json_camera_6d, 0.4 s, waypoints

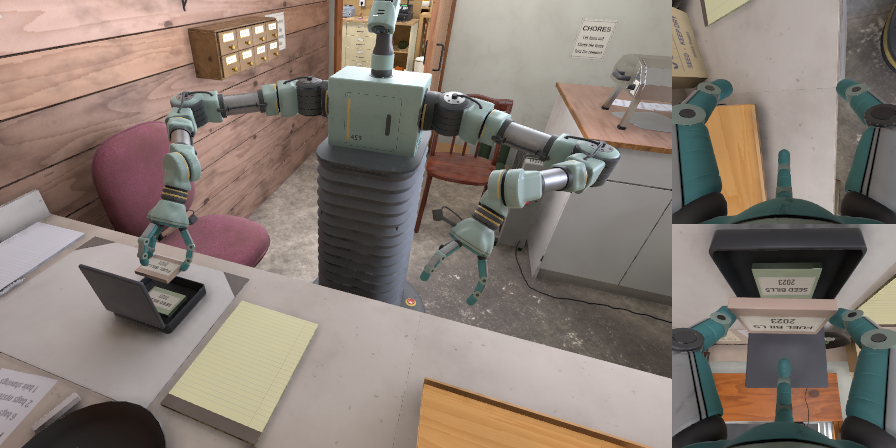R -438 89 903, -23 97 -5, 69 12 -72, 94, tips 0 -65 147, 53 32 146, -33 19 146. L 237 124 816, -51 83 22, -10 -31 95, 126, tips 0 71 147, 61 -35 147, -62 -36 146. Camera 722, 2 -82 -57
{"right": {"position": [-0.438, 0.089, 0.903], "rotation": [0.690, 0.202, 0.695, 0.687, 0.122, -0.717], "gripper": 0.094, "thumb": [0.000, -0.065, 0.147], "index": [0.053, 0.032, 0.146], "middle": [-0.033, 0.019, 0.146]}, "left": {"position": [0.237, 0.124, 0.816], "rotation": [-0.856, -0.457, -0.242, -0.101, -0.311, 0.945], "gripper": 0.126, "thumb": [0.000, 0.071, 0.147], "index": [0.061, -0.035, 0.147], "middle": [-0.062, -0.036, 0.146]}}

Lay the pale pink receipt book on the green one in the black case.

{"right": {"position": [-0.443, 0.145, 0.906], "rotation": [0.679, 0.191, 0.709, 0.702, 0.114, -0.703], "gripper": 0.079, "thumb": [-0.001, -0.052, 0.148], "index": [0.039, 0.014, 0.145], "middle": [-0.034, 0.019, 0.146]}, "left": {"position": [0.237, 0.124, 0.816], "rotation": [-0.856, -0.457, -0.242, -0.101, -0.311, 0.945], "gripper": 0.125, "thumb": [0.000, 0.071, 0.147], "index": [0.061, -0.035, 0.147], "middle": [-0.062, -0.036, 0.146]}}
